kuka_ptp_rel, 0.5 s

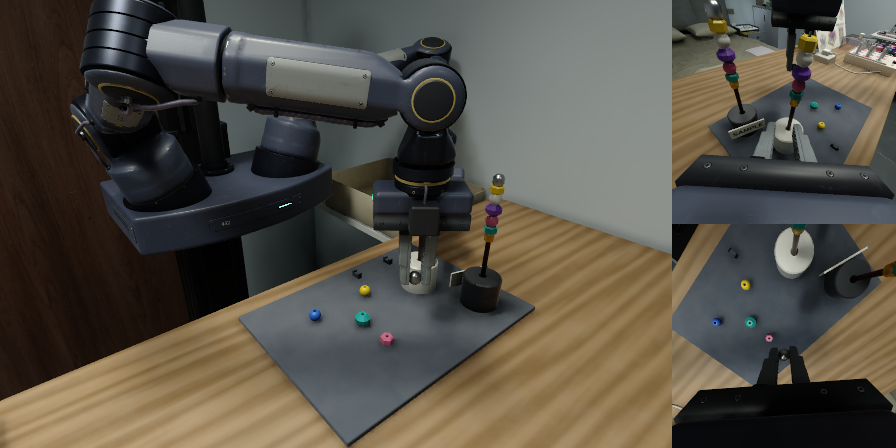R joints -2 69 45 58 120 -82 -91, 593 -6 899, 0 1 -100, 69 73 1, 15. L joints 67 61 61 119 133 -5 -46, 495 146 883, 56 -70 -45, -78 -62 0, 24. Torso joints 498. Base. Camera 875 -366 1189, -70 57 -44, 64 77 -2

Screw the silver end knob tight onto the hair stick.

R: PTP_REL {A1 -6.32, A2 -1.08, A3 4.06, A4 -4.39, A5 0.14, A6 -7.36, A7 -17.38}
R: GRIP(11.9)
L: PTP_REL {A1 -10.01, A2 -0.01, A3 -7.19, A4 -2.39, A5 0.48, A6 7.39, A7 2.56}
